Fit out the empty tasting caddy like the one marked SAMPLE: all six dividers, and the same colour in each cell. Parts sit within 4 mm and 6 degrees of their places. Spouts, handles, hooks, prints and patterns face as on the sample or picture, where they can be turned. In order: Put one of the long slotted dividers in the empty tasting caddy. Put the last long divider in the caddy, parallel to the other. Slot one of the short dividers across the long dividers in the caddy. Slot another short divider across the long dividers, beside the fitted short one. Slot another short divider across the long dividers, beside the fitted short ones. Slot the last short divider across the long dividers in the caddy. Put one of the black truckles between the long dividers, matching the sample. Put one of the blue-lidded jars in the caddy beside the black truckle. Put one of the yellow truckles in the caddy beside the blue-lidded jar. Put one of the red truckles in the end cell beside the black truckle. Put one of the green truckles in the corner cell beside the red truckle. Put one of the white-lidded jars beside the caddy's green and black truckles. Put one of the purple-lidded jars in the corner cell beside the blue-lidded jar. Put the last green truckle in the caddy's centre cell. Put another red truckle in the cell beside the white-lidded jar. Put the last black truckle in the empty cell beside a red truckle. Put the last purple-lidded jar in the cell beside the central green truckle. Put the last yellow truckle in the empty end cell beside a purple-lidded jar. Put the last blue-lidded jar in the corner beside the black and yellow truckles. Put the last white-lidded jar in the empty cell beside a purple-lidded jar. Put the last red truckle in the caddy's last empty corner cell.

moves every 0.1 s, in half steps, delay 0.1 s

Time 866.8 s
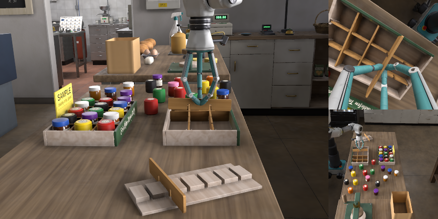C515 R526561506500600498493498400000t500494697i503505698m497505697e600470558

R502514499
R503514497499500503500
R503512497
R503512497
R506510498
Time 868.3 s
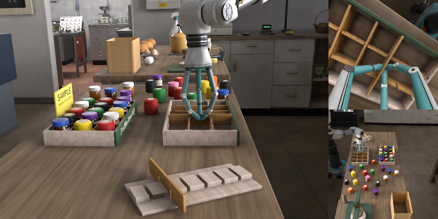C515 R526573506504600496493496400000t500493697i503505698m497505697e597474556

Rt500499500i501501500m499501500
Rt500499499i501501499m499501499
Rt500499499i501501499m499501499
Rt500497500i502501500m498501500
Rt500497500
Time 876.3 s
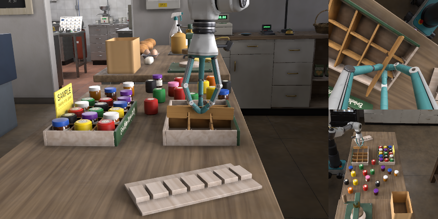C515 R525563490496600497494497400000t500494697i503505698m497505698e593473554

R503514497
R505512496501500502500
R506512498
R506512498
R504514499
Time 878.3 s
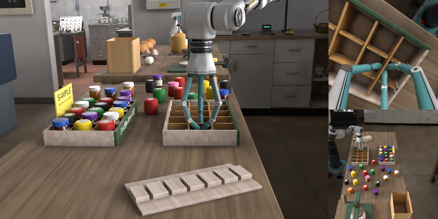C515 R525574490499600497493497400009t500488698i507508698m493508698e591478552

R501496496t500498502i505500501m495500501
R502492493t500495502i506501501m494501501
R502484493i505501501m495501501
R503478495
R501468497
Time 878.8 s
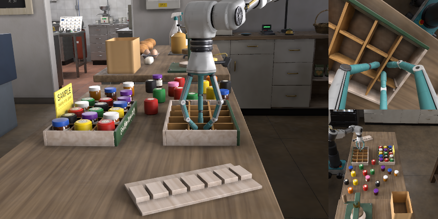C515 R525573489499600497493497400021t500483699i514509699m486509699e591478552

R502458499
R505438509
R511422526t500497500i503501500m497501500
R521422563t500491500i508504500m492504500
R531436601501502497500t500486500i512507500m488507500e583450542
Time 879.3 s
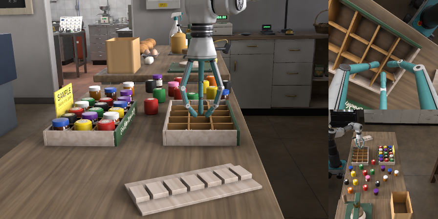C515 R526563492499600497493497400025t500481699i516509700m484509699e592474554

R541460632501504497500t500484500i514509500m486509500e603450544
R545478649t500489500
R547490655502504499500m494503500
R548496659502504499500i502501500
R548496659502504499500m499500500
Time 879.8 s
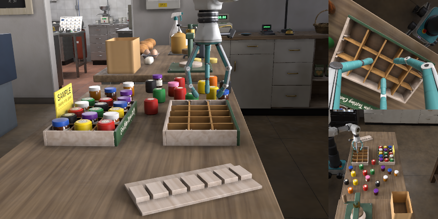C515 R533557519500600497491497400061t500463699i532519700m468518699e611465562

R548496659502504499500
R548496659502504499500
R548498659502504499500
R548498659
R550498658502504499500
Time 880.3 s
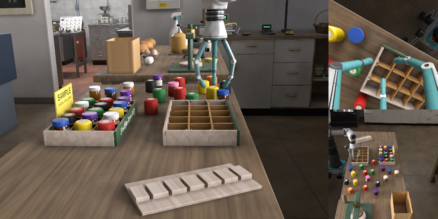C515 R542557551500600498488498401061t500463699i532519700m468518699e630460565

R550498658
R548500659504504499500
R548500659504504501500
R548504659504504501500
R550506658
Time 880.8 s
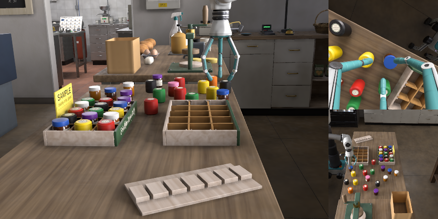C515 R552557583500600498486498401061t500463699i532519700m468518699e638458565

R547508657502504499500
R545510649502504499500
R540510634
R534510605
R526508572504502501500
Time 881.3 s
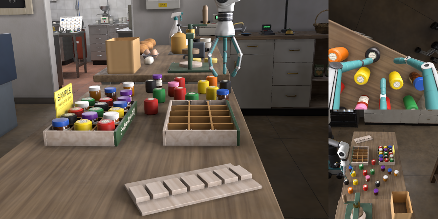C515 R560560613500600498483498401061t500463699i532519700m468518699e635459565

R517504539
R508500516
hold
hold
hold
hold
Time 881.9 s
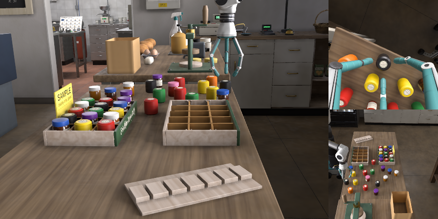C515 R562561621500600500483500402061t500463699i532519700m468518699e632460565

hold
hold
hold
R503494495
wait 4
R501516496
R501534496
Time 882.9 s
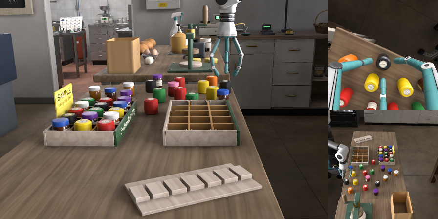C515 R563561621500600500483500402061t500463699i532519700m468518699e633460565

R501552496
R501554496t500503500i498498500m502499500
R501542496t500505500i496497500m504498500
R501524496m504498500
R503508497500500500500t500505500i495498500m504498500
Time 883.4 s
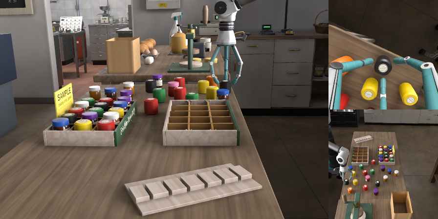C515 R562570620500600500483500402057t500466699i530517700m469518700e629463564

Rt500505500i495498500m504497500
Rt500505500i495497500m504497500
Rt500505500i495497500m504497500
Rt500501500i499499500m501500500
Rt500508498i490494497m510494497
R501494497t500516495i480488493m520489493
R501482497t500522493i473484490m527484490
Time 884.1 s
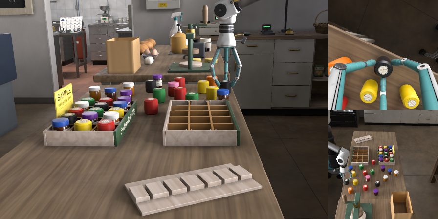C515 R562571620500600500483500402044t500472700i524514700m475515700e629463564

R501462496t500520494
R500428487500502500500
R495400472500504500500i474484490
R482392439500508500500
R467402406500512500500
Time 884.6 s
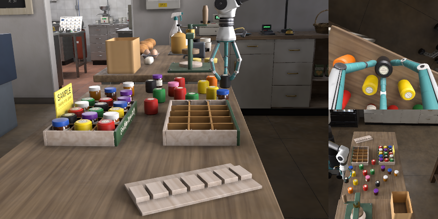C515 R562563619500600500482500402040t500475698i523514699m476514699e632461565

R454432372500518500500
R448460353500520500500
R443482340498522501500
R442492336498522501500
R441496334498524501500
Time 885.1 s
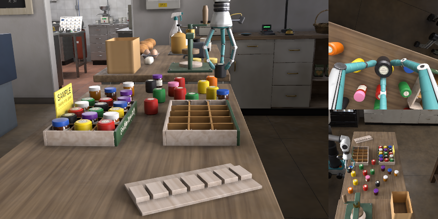C515 R553550596500600501471501404040t500475698i522514699m476514699e638457565

R439496335498524501500
R441498334498524501500
R441500334498522501500
R442504336498522501500e436520498
R442504336500522500500
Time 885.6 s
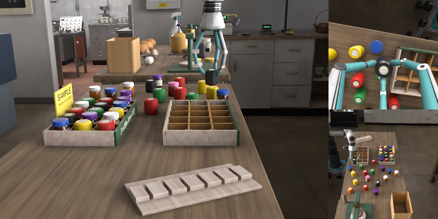C515 R541551564500600500456500410040t500475698i522514699m476514699e631460565

R445506345500522500500
R451508358500520500500
R461508388498516501500
R473506418498512501500
R486502452
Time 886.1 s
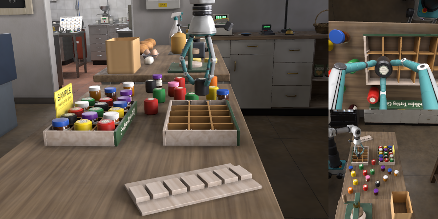C515 R530553535500600500444500417040t500475698i522514699m476514699e616465563

hold
hold
hold
R501498497
hold
Rt500518495i474485490m526486491
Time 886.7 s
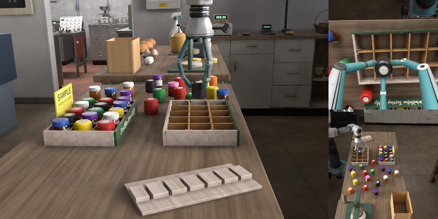C515 R528553529500600500442500419040t500475698i522514699m476514699e613467562

hold
hold
R502498499
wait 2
R502514499503500501500t500515496i478487492m522488493
R504534501t500512497i481488493m519490494
R504560501t500511497i483490494m517491495
R504576499t500510498i484491495m516492496
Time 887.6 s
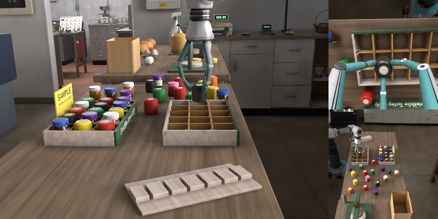C515 R528557530500600500442500419040t500474698i523514699m476514699e613467562

R502574499t500509498i485491495m515492496
R501558497t500507499i489494497m511494498
R501536497t500503499i496498499m504498499
Rt500500499i501500500m500501500
R503506497t500499500i501500500m499501500
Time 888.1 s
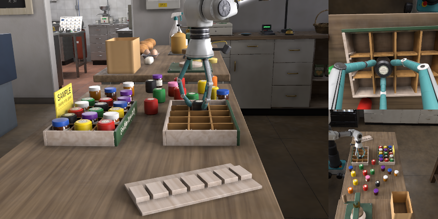C515 R528569530500600500442500419042t500473699i523514699m475514699e611472561

Rt500498500i501501500m499501500
Rt500498500i501501500m498501500
Rt500496500i503502500m496502500
Rt500497500
Rt500499500m496503500
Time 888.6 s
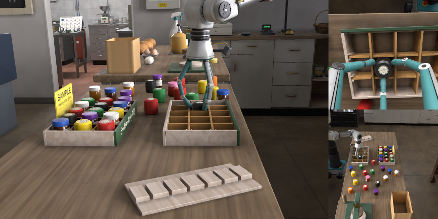C515 R528570530500600500442500419048t500469699i526516700m474515699e611472561

R501494497m495503500
R499482498
R502464499500496500500
R511440515500482500500t500499500i502501500m501499500
R522426535500462500500t500496501i503501500m500500501
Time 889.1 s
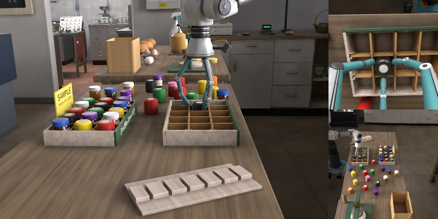C515 R528567530499600500443500418053t500469699i528517700m469518699e612471561

R541432567500432500500i503501500
R555450591500408500500t500497501
R565474609501390497500
R570490616501382497500t500499500
R570502618502378499500
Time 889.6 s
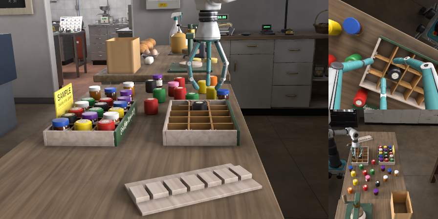C515 R537557546500600500491500400058t500465700i531518699m469518700e623464564

R570508618500378500500
R567514615500382500500
R561516604500392500500
R550514581502414499500
R536510558502438499500
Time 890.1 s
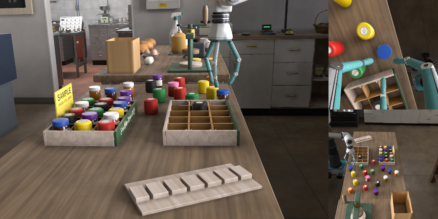C515 R549560568500600499565500424058t500464700i531518699m469518700e637459565

R521506531502464499500
R511502513
hold
hold
hold
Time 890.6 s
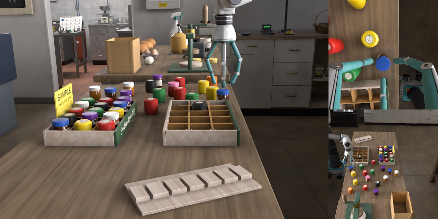C515 R553561574500600500579500439058t500464700i531518699m469518700e640457564

hold
R501514496
R501530496
R501546496
R501550497501500502500t500503500i498499500m503498500
R501538497t500505500i496497500m505497500
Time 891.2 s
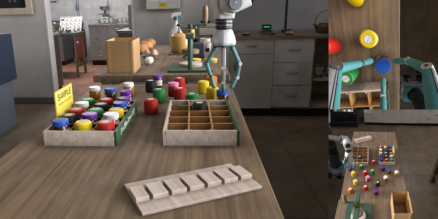C515 R553566574500600500579500439058t500464700i531518699m469518700e638458565

R501522497t500505500
R501508497t500505500i496498500m505497500
R501502497500500500500t500505500i496498500m505497500
Rt500505500i496498500m505497500
Rt500505500i496498500m505497500
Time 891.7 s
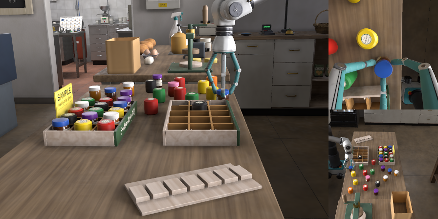C515 R553571574500600500579500439043t500472700i525514699m476514700e637460565

Rt500502499i498499499m503498499
Rt500509497i488493497m512493496
R503494497t500517495i479488493m522487492
R503482497t500522493i473485490m527484489
R503462495500502500500
R501428489500514500500t500520494
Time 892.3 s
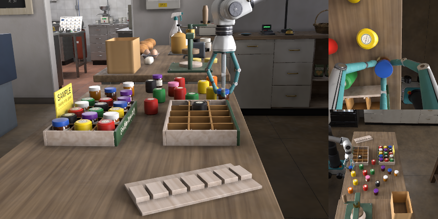C515 R553570574500600500579500439039t500475699i523513699m478514699e637459565

R498400480500532500500m527483489
R494396462500562500500
R491410448500588500500
R490438438500608500500
R489460434498616501500
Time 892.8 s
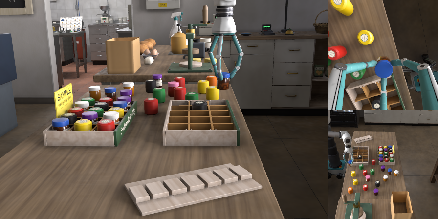C515 R552553568500600500554500416039t500475698i523513699m478514699e641456564

R488476432498620501500
R490488430498622501500
R488494430500622500500
R488498430499622498500
R488500430499622498500
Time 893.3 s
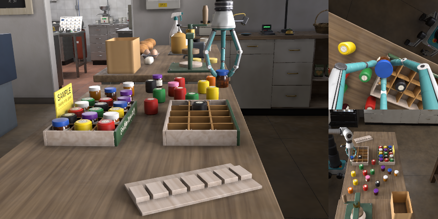C515 R549550556499600500475500403039t500475698i523513699m478514699e639456564

R490500430498622501500
R490502432498622501500t500519495i473486490
R490502430498622501500e475508502
R488504430500620500500e471510501
R488504430500620500500e469508502
